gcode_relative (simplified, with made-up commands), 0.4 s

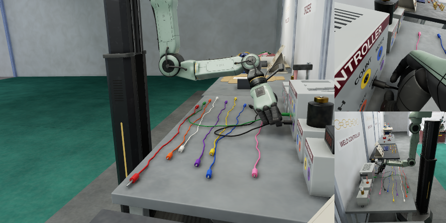R 536 -155 34, 44 6 -89, -14 -98 -14, 11, tips 22 35 129, 23 78 130, 8 53 90, -14 48 80. Base. Camera 362 -1217 364, -23 94 -25, 97 23 -5

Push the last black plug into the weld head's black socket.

G91 G1 X-22.5 Y54.5 Z25.8 A-0.5 B0.0 C4.1 S11.7
